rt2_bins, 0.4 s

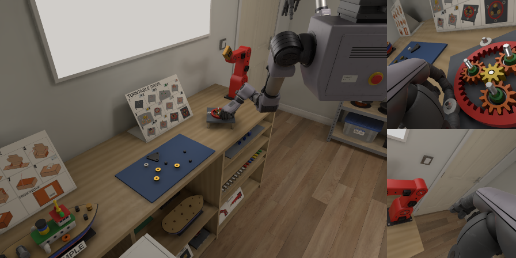R 622 38 645, 0 0 -100, 100 0 0, 96, tips 15 -12 123, 26 105 124, 5 106 125, -16 106 122, -40 102 103. L 482 349 59, -1 3 -100, 38 -93 -3, 8, tips 16 -29 109, 22 -59 109, 5 -45 63, -12 -43 56, -28 -40 51. Base. Camera -902 566 891, 84 -1 -54, -1 -100 0

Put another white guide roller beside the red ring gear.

0 128 128 128 128 128 128 0 128 128 128 128 128 128 128 128 128 128 128 128 128 128 128 128 129 125 128 128 128 255 128 128 128 128 128 128 128 128 128 128 128 128 128 128 128 128 128 128
